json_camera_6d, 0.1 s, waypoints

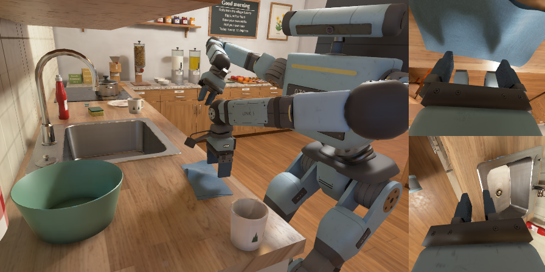R 3 -143 1028, -38 90 -20, -78 -43 -45, 26. L 43 94 807, -4 94 33, -32 -33 89, 86. Camera 396, 4 -94 -33
{"right": {"position": [0.003, -0.143, 1.028], "rotation": [0.491, 0.017, -0.871, -0.784, -0.428, -0.450], "gripper": 0.026}, "left": {"position": [0.043, 0.094, 0.807], "rotation": [-0.947, 0.071, -0.312, -0.317, -0.325, 0.891], "gripper": 0.086}}

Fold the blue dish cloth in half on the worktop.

{"right": {"position": [0.003, -0.143, 1.028], "rotation": [0.492, 0.015, -0.870, -0.787, -0.418, -0.453], "gripper": 0.026}, "left": {"position": [0.016, 0.113, 0.764], "rotation": [-0.947, 0.070, -0.315, -0.320, -0.325, 0.890], "gripper": 0.042}}
